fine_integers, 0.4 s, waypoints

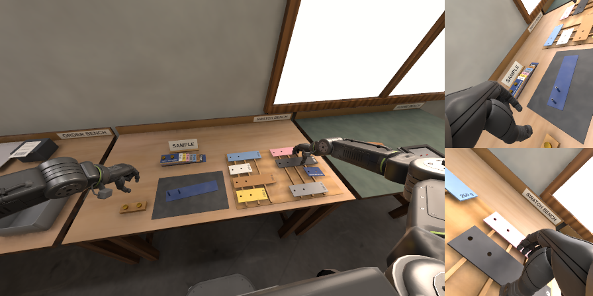R 567 -490 46, 0 3 -100, 100 -3 0, 62, tips 13 2 104, 18 76 105, 3 77 105, -10 77 102, -23 78 90. L 457 242 173, 0 0 -100, -89 45 0, 16, tips 13 -19 104, 13 -58 105, 5 -37 62, -8 -34 55, -18 -33 50. Base. Camera 134 -15 624, 70 -12 -71, -17 -98 0
56673,-48977,4553,-22357,-21720,-391,6205,1263,184,10442,1765,7620,10512,341,7678,10527,-1042,7725,10221,-2313,7840,9048,45734,24188,17335,16491,-26680,10,1620,1256,-1864,10438,1251,-5817,10509,489,-3671,6214,-838,-3361,5495,-1779,-3278,4958,0,0,0

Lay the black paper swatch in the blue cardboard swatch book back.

56679,-48975,4564,-22355,-21716,-398,6109,1282,218,10414,1760,7626,10509,342,7698,10528,-1053,7780,10217,-2369,7796,9034,44212,29768,9503,15621,-27214,46,1651,1296,-1919,10448,1279,-5974,10516,452,-3673,6242,-838,-3361,5595,-1774,-3265,5068,1,4,0
